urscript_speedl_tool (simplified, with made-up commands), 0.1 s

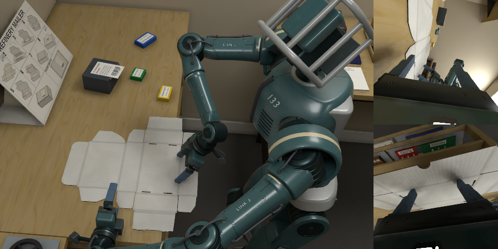R 15 1171 933, -50 86 3, -5 1 -100, 100. L -180 1101 748, 8 11 99, 3 -99 11, 100. Base. Camera 2050, 2 72 70, 100 -3 0

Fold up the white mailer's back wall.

right: speedl(in_tool([0.015, 0.000, 0.034, 0.00, 0.00, 0.00]), a=5)
right: rq_move(22)
left: speedl(in_tool([-0.017, -0.052, 0.026, 0.00, 0.00, 0.00]), a=5)
left: rq_move(23)
set_base([0.000, 0.000, 0.00])
